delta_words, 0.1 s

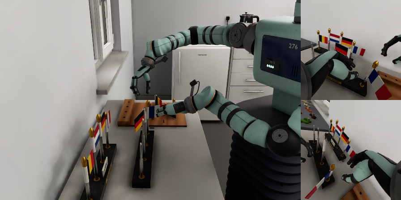R -38 394 1040, 14 95 -27, -89 0 -46, 31, tips 12 18 105, 20 61 105, 5 61 105. L 39 436 928, -49 53 69, 82 0 58, 13, tips 13 -27 104, 18 -52 106, 4 -52 105. Base. Camera 589, 0 38 92, 100 1 0

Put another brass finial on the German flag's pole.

R right 15 down 33 away 40 tipaway 4 ccw 12 tipleft 3 open 1t500500500i500500500m500499500 L right 0 tipaway 0 open 1t500500500i500500500m500500500 B500500500
